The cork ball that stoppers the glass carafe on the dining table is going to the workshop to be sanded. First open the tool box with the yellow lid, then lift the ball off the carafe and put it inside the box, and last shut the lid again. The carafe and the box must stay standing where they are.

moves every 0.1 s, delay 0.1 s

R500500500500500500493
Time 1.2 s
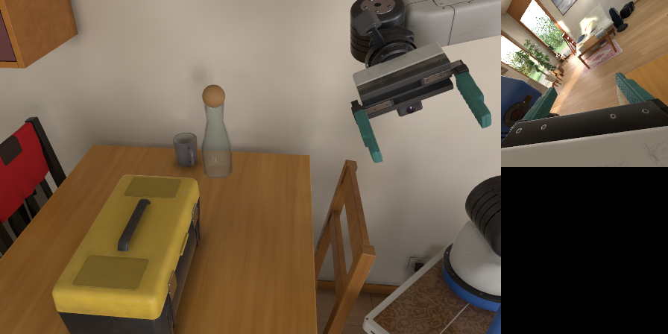C533 R551561353507527404410542505110

R494507503502501503500
R483519508505503507484
R473529513507504511500
R467536517509505513474
R464539519510506514500
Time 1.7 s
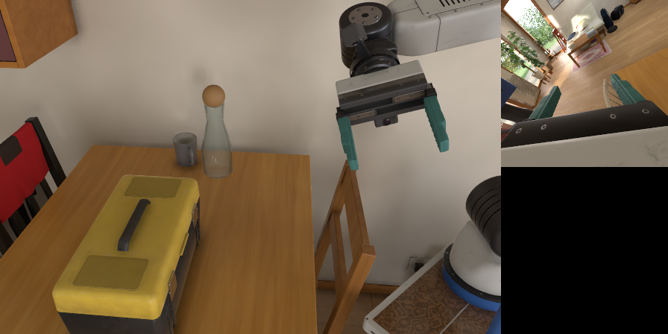C533 R543570357499535406405530512084

R463540520511506515491
R463540521511506514500
R463540522510506514491
R463539523510506514500
R464539523510506514491
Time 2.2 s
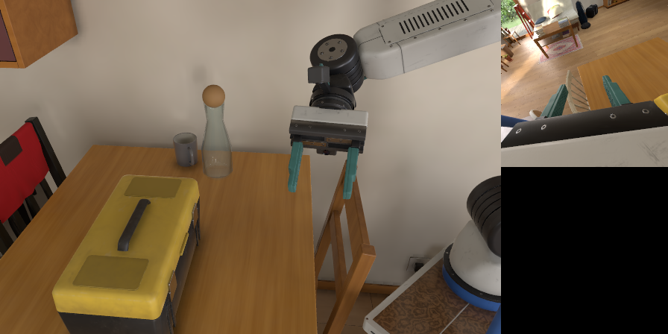C533 R522592368478548415403500525066

R465540523510506514500
R465540525510506515490
R466539526510506515500
R468540525510506515491
R469539525511507515500
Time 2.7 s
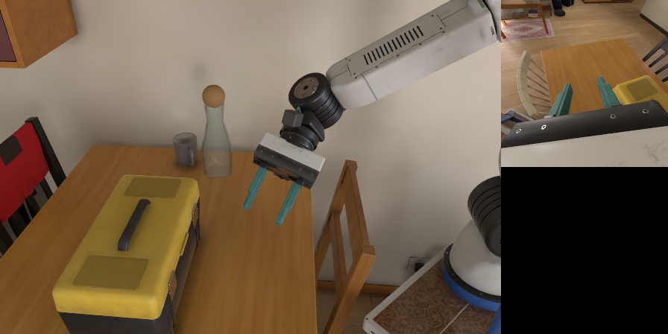C533 R503614381455553428411468532038

R471538526511507515490
R474537526510506515500
R476536526510506515494
R478535525510507515500
R480533524510507515500
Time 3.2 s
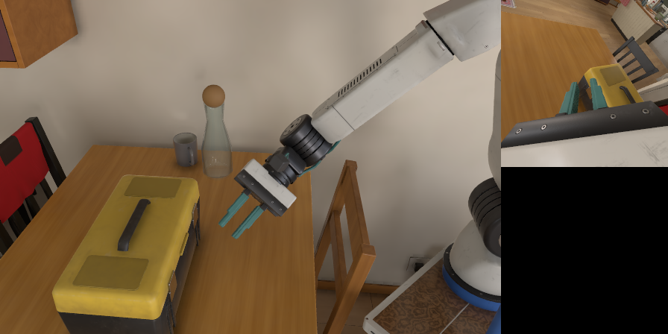C533 R488635395433549444428438532022

R483531523510506515500
R486528523510506515500
R489526522511507515500
R491524521511506515497
R492522520511506515500
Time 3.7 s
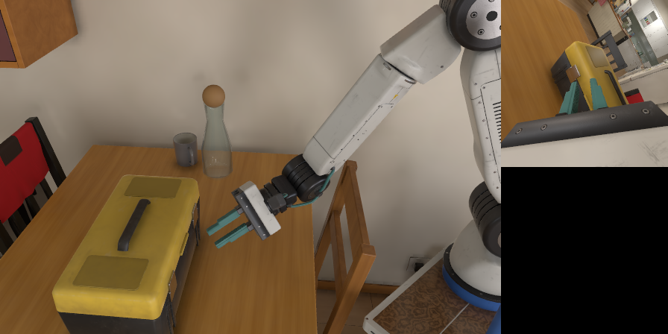C533 R479651407415536461453416525022

R494520519511506515500
R496517517511506515500
R497514515510506515500
R498511513510506515500
R499509512510506515500
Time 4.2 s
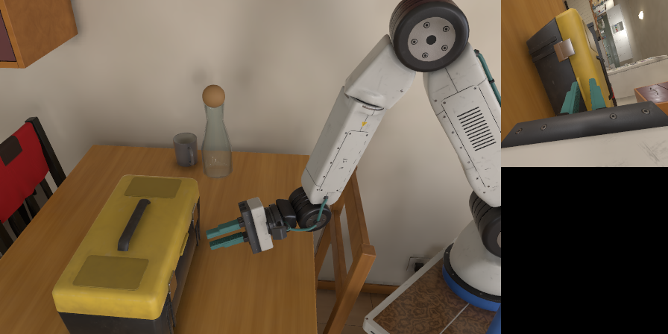C533 R476661418404513477484402509019

R500507510508505513500
R500505508506504510500
R500503505504502506500
hold
hold
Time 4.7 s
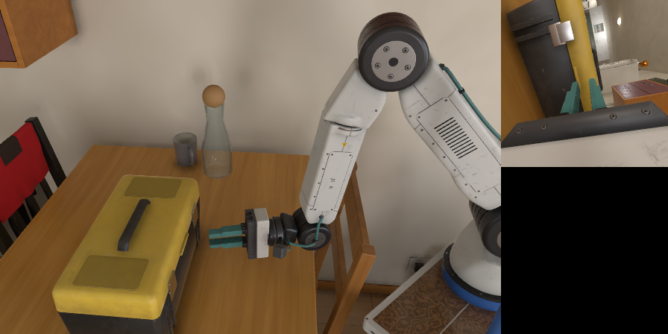C533 R476664421401500484500400500019

R499500499
R491504500
R482509502
R478512503
R478510503
R479506502
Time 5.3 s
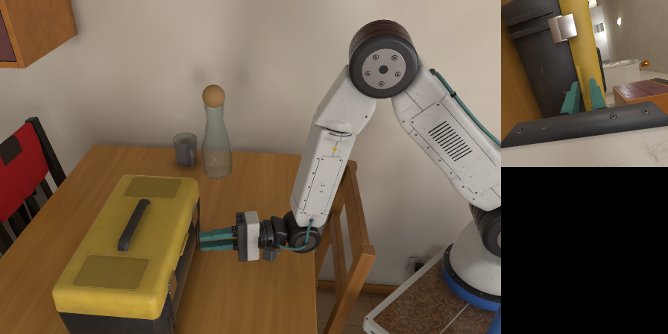C533 R468668422401500484500400500019

R483503502
R490501501
R495498501
R497485500
R498472500
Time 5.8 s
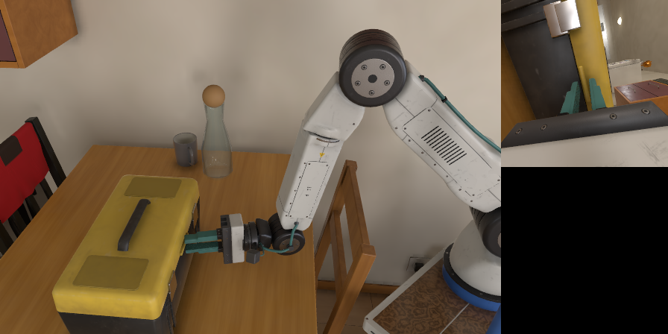C533 R462669422401500484500400500019

R497464500500498501500
R494463501500497501500
R490461502500496502500
R487461502501496503500
R483462502501496504500
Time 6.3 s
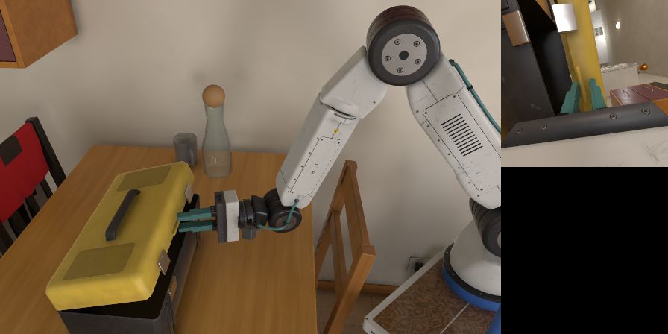C533 R459651423402499479501400500020

R480464502500496504500
R478467503500496503500
R475470503501497503500
R473474503501498502500
R471480503500498501500
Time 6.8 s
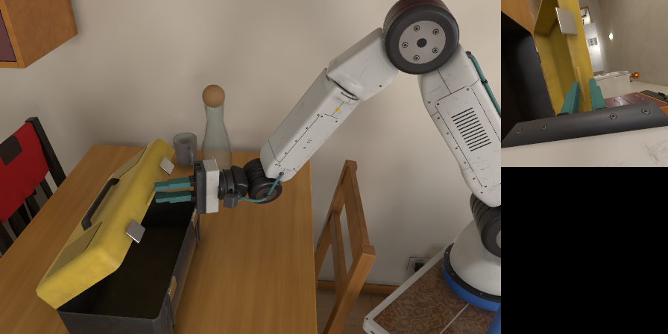C533 R446630424404493472507400499019

R469486503500499499500
R468491503500500497500
R471492503499500494500
R473493503499500491500
R476491502499500489500
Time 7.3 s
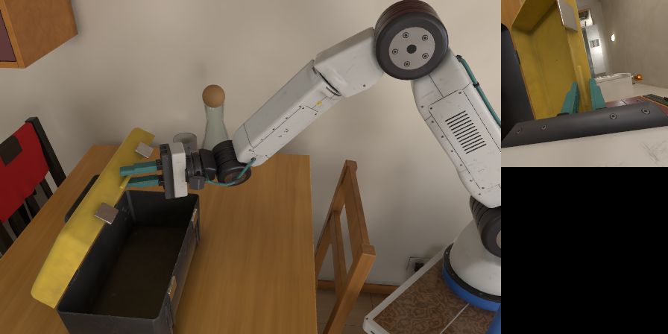C533 R431624425405498470503400500019

R477493502499500488500
R476493503499500489500
R474494503498500488500
R473496503498500488500
R473497503499500488500
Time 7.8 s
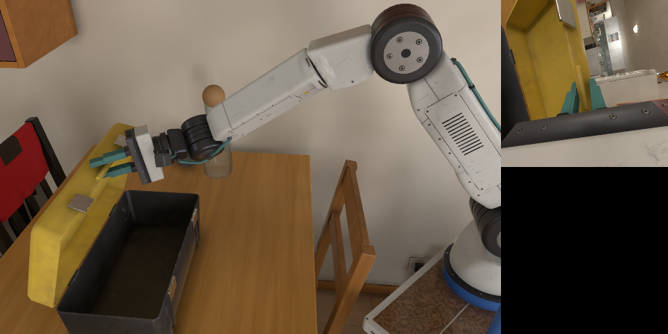C533 R417620426406518470481402502019

R472499503499500488500
R472500503499500488500
R474503502499500488500
R476504502499500489500
R478505502499500490500
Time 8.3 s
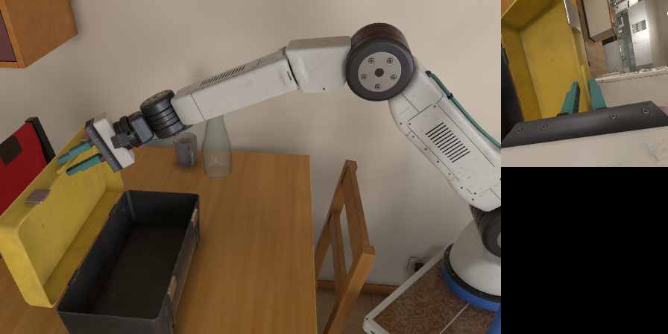C533 R401620428413538469459409503020

R481506502499500491500
R484506501499500492500
R487506501499500494500
R493504500499500496500
R498502500
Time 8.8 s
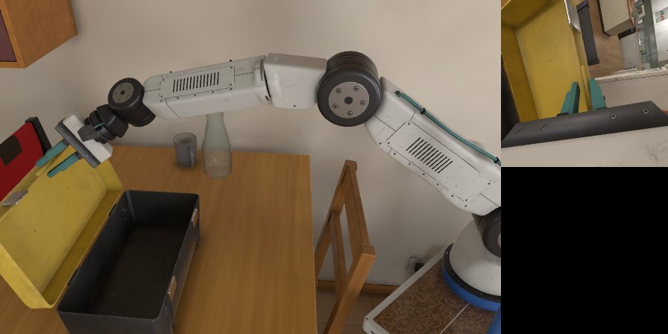C533 R391623429420551469445417505019

R501500500500500500500
hold
hold
R509492499500500500512
R520484499500501500521
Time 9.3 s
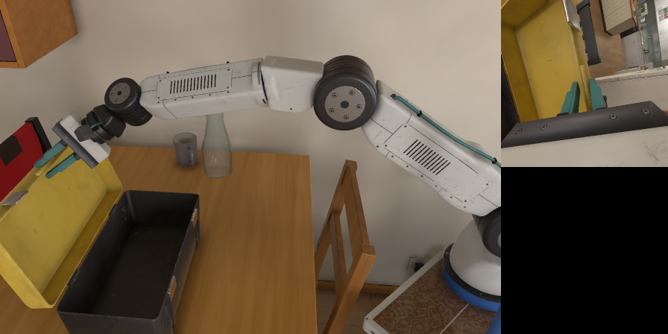C533 R391623428420552469444417505020

R531478504498503500500
R538481511496505499524
R539486522493509499500
R536493532491513499505
R535498537490515498500
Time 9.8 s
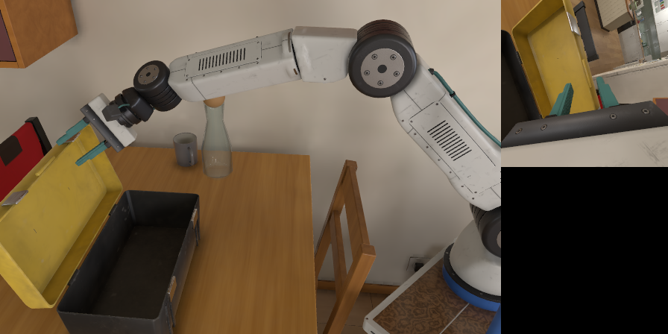C533 R407614434418550473445418515045

R535497537489515498505
R534497537489515498500
R534497537489515498504
R534498537489515499500
R535498537490515499505
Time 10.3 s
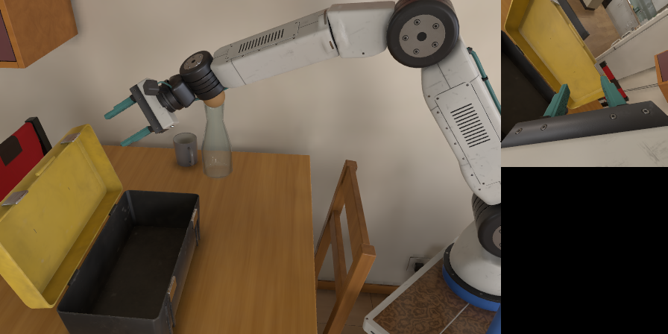C533 R428612457414549488452427549059

R534498537490515498500
R532499537489515498504
R530501538489515498500
R529501538490515498505
R527503538490515498500
